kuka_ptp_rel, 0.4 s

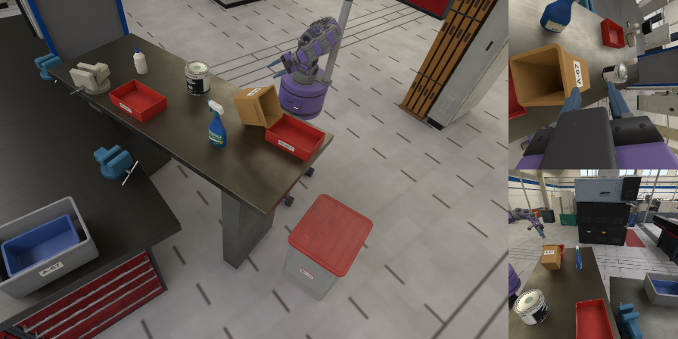R joints 9 6 -23 13 -8 30 5, 570 30 614, 35 -71 -61, -2 -66 75, 50. Torso joints 291. Base. Camera 1862 686 1528, -57 -31 -76, -54 84 6

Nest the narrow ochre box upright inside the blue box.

PTP_REL {A1 0.03, A2 -0.09, A3 0.17, A4 0.20, A5 0.00, A6 -0.23, A7 -0.24}
SET_base({forward 14.5, left 70.6, turn_left -2.69})
